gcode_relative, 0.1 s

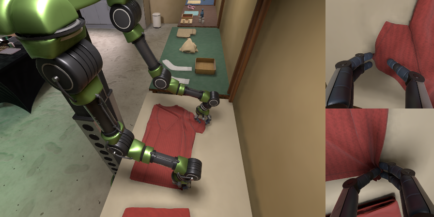R 418 -253 828, 16 0 -99, 99 -1 16, 0, tips 0 -6 142, 12 7 145, -12 7 144. L 528 209 839, 18 0 -98, -98 0 -18, 32, tips 0 25 146, 12 -24 147, -12 -24 147. Base. Camera 399 -549 1748, -15 68 -72, 98 17 -5

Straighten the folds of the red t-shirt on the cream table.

T2 G91 G1 X-0.2 Y0.9 Z5.4 A-0.3 B-0.6 C0.0 S31.9
